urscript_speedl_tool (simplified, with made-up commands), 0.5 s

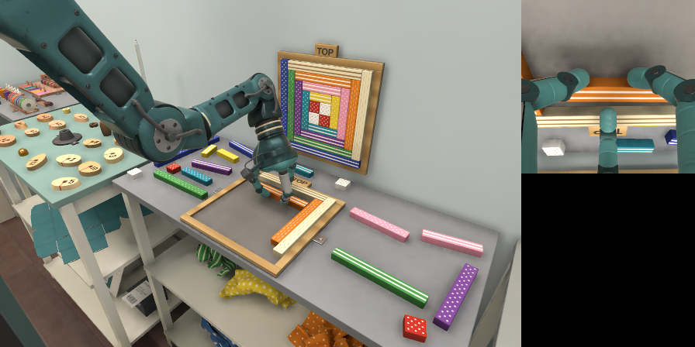R 30 443 644, 9 99 13, -36 -9 93, 43, tips 0 -29 152, 26 15 153, -26 15 153. Base. Camera 472, -2 52 86, 100 3 0

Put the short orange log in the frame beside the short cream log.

speedl(in_tool([-0.038, 0.022, 0.003, -0.02, -0.06, -0.01]), a=5)
rq_move(183)
set_thumb([0.000, 0.000, 0.000])
set_index([0.000, 0.000, 0.000])
set_middle([0.000, 0.000, 0.000])
set_base([0.000, 0.000, 0.000])
